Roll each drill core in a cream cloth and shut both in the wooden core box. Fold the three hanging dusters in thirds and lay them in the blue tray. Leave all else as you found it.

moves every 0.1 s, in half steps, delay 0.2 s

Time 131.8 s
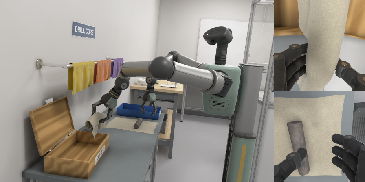C510 R527612657501600500597499477044t500468645i523530647m500530647r477530646e572511709 L450596559448585506415448510035t500529645i523478647m500475648r477472648e524519495

L475498422
L475498424
L475498424500502500500
L477498424498502498500
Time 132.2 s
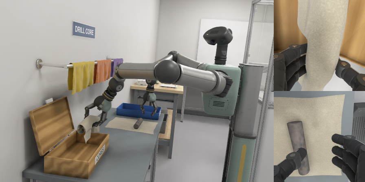C510 R527612657501600500597499477044t500468645i523530647m500530647r477530646e572511709 L443596543449585507415448511035t500529645i523478647m500475648r477473648e529521485

L477498426
L476500430
L478502431500502498500
L479514445500502496500
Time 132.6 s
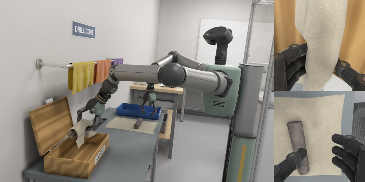C510 R527612657501600500597499477044t500468645i523530647m500530647r477530646e572511709 L438597527450586507415449512035t500528645i523478647m500475648r477473648e533523480

L480528461498500494500
L483546479498500492500e474508530
L484554493499500490500
L492554498497500486500
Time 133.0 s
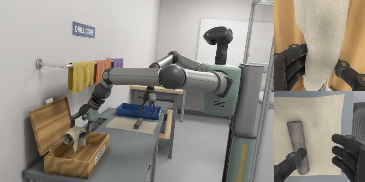C510 R527611657501600500597499477044t500468645i523530647m500530647r477530646e572511709 L433603516454588507413453513035t500528645i523478647m500475648r477474648e533526479

L502548500497500484500
L512538499497500484500
L520530497497500482500
L524526497497500480500
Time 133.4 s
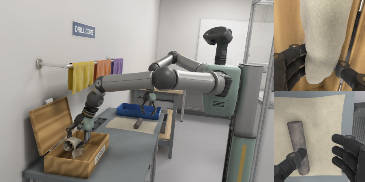C510 R527612657501600500597499477044t500468645i523530647m500530647r477530646e572512709 L431615515464593505408463514035t500528645i523478647m500475648r477476647e527529487

L526532498495502478500
L524532497493502478500
L524530499493502478500
L526526500493502478500
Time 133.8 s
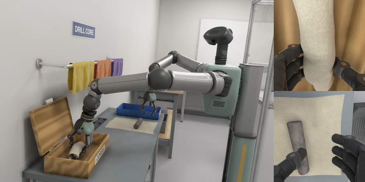C510 R527611657500600500597500477044t500468645i523530647m500530647r477530646e572511709 L435621514477597504404477514035t500528645i523475649m500476648r477480646e523531494

L526522498493502480500
L518512499495500486500
hold
hold
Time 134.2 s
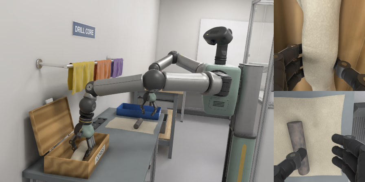C510 R527612657501600500597499477044t500468645i523530647m500530647r477530646e572512709 L439626514491600502402491515035t500529645i523474648m500477647r477479646e518533504

hold
hold
hold
hold
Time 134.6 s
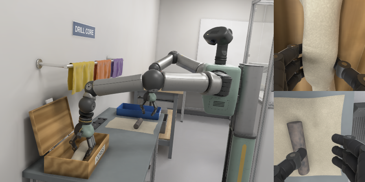C510 R527612657500600500597499477044t500468645i523530647m500530647r477530646e572512709 L439626514492600502401492514034t500529645i523475648m500477647r477480646e517534507

hold
hold
hold
hold
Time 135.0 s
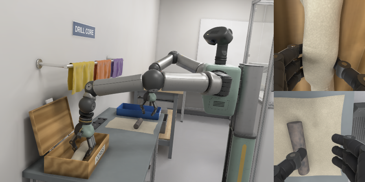C510 R527612657500600500597499477044t500468645i523530647m500530647r477530646e572512709 L440626514492600501401492514034t500529645i523476647m500477647r477479646e517534507

hold
hold
hold
L508512498496502496500
